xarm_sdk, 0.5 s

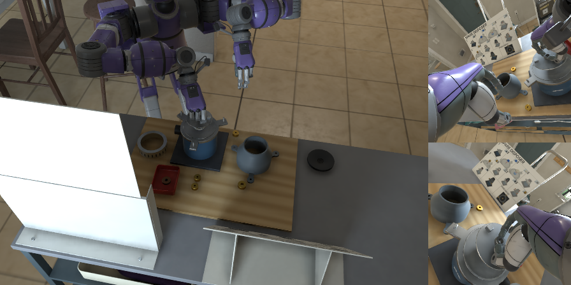R 503 -28 178, 1 0 -100, 100 -7 1, 7, tips 18 31 107, 19 61 108, 6 45 63, -10 43 56. L 444 154 255, 1 0 -100, -99 17 -1, 49, tips 15 -15 125, 24 -79 126, 6 -79 125, -10 -40 66. Base. Camera 1389 -337 1148, -60 25 -76, 38 93 1
right.set_servo_cartesian([502.7, -27.8, 177.7, 179.2, -0.1, 85.8])
right.set_gripper_position(65)
right.move_thumb(17.6, 30.7, 107.0)
right.move_index(19.1, 61.3, 108.4)
right.move_middle(6.3, 44.7, 63.0)
right.move_ring(-10.1, 42.6, 56.0)
left.set_servo_cartesian([444.0, 153.6, 254.8, -179.5, -0.1, -99.9])
left.set_gripper_position(435)
left.move_thumb(15.2, -14.7, 124.5)
left.move_index(23.5, -79.2, 125.5)
left.move_middle(6.2, -78.5, 124.9)
left.move_ring(-9.9, -40.0, 66.0)
base.move(0.0, 0.0, 0.0)

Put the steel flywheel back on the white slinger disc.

right.set_servo_cartesian([505.1, -29.0, 174.6, 179.6, -0.7, 86.3])
right.set_gripper_position(0)
right.move_thumb(18.5, 40.4, 102.0)
right.move_index(20.4, 49.9, 102.4)
right.move_middle(6.3, 44.8, 62.9)
right.move_ring(-10.0, 42.6, 56.0)
left.set_servo_cartesian([443.9, 153.7, 254.8, -179.5, -0.1, -99.9])
left.set_gripper_position(438)
left.move_thumb(15.3, -14.5, 124.5)
left.move_index(23.5, -79.9, 125.5)
left.move_ring(-9.9, -40.0, 66.1)
base.move(0.0, -0.1, 0.0)
